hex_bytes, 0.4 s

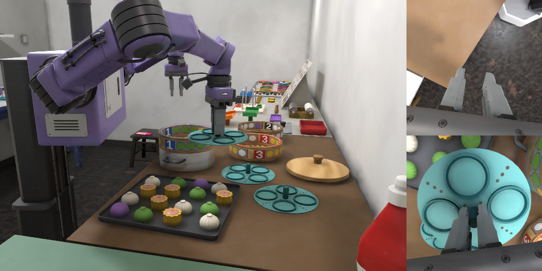R 43 239 928, 0 100 0, -29 0 96, 15. L -113 210 1434, 0 100 1, -99 0 -16, 29. Base. Camera 1303, 0 27 96, 100 0 0

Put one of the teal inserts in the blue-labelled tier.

907C8E7EE7F87EA72BDDD800800800800800800B1B800800800
